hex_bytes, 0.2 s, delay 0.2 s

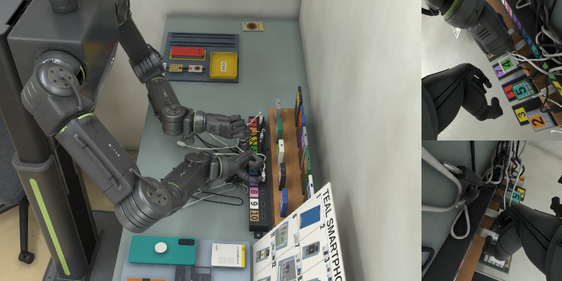R 155 1054 913, 87 34 -35, 40 -9 91, 4, tips 14 26 91, 16 48 92, 6 37 55, -8 35 49, -18 34 45. L 102 970 1032, 85 14 51, -53 18 83, 13, tips 14 -22 90, 14 -57 91, 5 -36 62, -8 -34 56, -18 -33 50. Base. Camera 1109, 0 71 71, 100 0 0

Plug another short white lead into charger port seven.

800800800800800800FFF80B8147F68057F27FE800800800800800800800800800800800800800800800D7C800800800800800800800800800800800800800800800800800800
